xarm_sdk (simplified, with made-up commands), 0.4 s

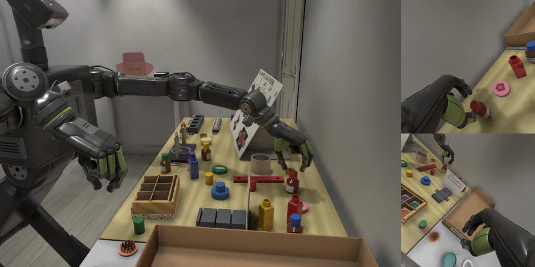R 380 -268 1023, -1 0 -100, 97 25 0, 12, tips 15 33 125, 23 60 125, 6 60 126, -10 40 66, -21 39 60. L 742 138 907, 17 -2 -99, -96 22 -17, 37, tips 15 -21 124, 24 -72 125, 6 -73 125, -10 -40 66, -22 -39 60. Base. Camera 711 -730 1306, -26 91 -33, 96 27 -3
right.set_servo_cartesian([380.2, -268.4, 1023.4, -179.8, -0.3, 104.4])
right.set_gripper_position(108)
right.move_thumb(15.1, 33.2, 124.5)
right.move_index(23.4, 60.2, 125.2)
right.move_middle(5.8, 60.4, 125.6)
right.move_ring(-9.7, 40.4, 66.1)
right.move_little(-21.4, 39.1, 59.8)
left.set_servo_cartesian([742.1, 137.9, 907.1, -170.4, 0.7, -102.7])
left.set_gripper_position(324)
left.move_thumb(15.2, -21.0, 124.3)
left.move_index(23.6, -72.4, 125.2)
left.move_middle(6.5, -72.7, 124.8)
left.move_ring(-9.8, -40.0, 65.8)
left.move_little(-21.6, -39.4, 59.9)
base.move(0.0, 0.0, 0.0)

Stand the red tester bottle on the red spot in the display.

right.set_servo_cartesian([380.0, -268.2, 1023.5, -179.8, -0.3, 104.4])
right.move_thumb(15.1, 32.6, 124.4)
right.move_index(23.5, 61.0, 125.4)
right.move_middle(5.7, 60.9, 126.0)
right.move_ring(-9.7, 40.4, 65.4)
right.move_little(-21.4, 39.5, 59.1)
left.set_servo_cartesian([741.9, 137.9, 905.1, -170.2, 1.1, -102.7])
left.set_gripper_position(322)
left.move_thumb(14.9, -20.9, 124.4)
left.move_index(23.6, -72.5, 125.2)
left.move_ring(-9.9, -39.8, 66.3)
left.move_little(-21.4, -39.4, 60.0)
